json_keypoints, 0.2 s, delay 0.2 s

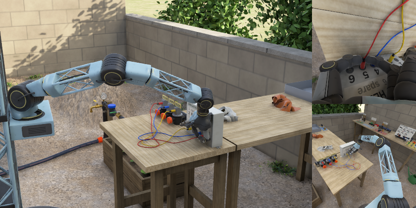R 908 -222 43, 9 40 -91, -24 90 37, 7, tips 0 -17 157, 30 119 162, 0 13 160, -30 118 162. Camera 85 -1986 883, 30 90 -32, 95 -32 0
{"arm": {"points": [897.7, -269.6, 152.3, 911.6, -233.7, 37.9, 905.3, -209.8, 47.7], "thumb": [0.0, -16.6, 157.3], "index": [30.3, 118.8, 162.1], "middle": [0.0, 13.3, 160.1], "ring": [-30.3, 118.3, 162.0]}}

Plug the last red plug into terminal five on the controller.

{"arm": {"points": [897.5, -269.5, 154.8, 912.5, -237.9, 38.5, 903.9, -205.3, 51.9], "thumb": [0.0, -20.7, 157.6], "index": [30.3, 124.3, 156.9], "middle": [0.0, 19.1, 160.2], "ring": [-30.3, 124.8, 157.2]}}
